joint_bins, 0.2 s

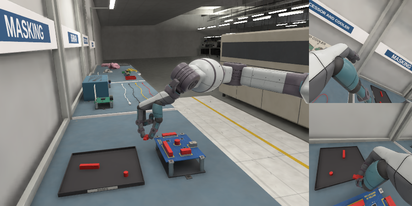R joints -14 94 57 112 60 -72 89, 716 -567 108, 27 19 -95, 60 -80 1, 2, tips 21 42 153, 24 73 155, 9 55 79. L joints 85 18 -7 125 53 -79 71, 713 39 357, 18 -92 -34, -96 -10 -26, 119, tips 21 14 152, 30 -130 154, 6 -130 154. Torso joints 286. Base. Camera 1048 144 434, -44 -86 -26, -88 47 -3

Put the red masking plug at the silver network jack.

134 123 128 151 118 96 163 0 128 128 128 128 128 128 128 128 128 128 128 128 128 128 128 128 255 128 128 128 128 128 128 128 128 128 128 128 128 128
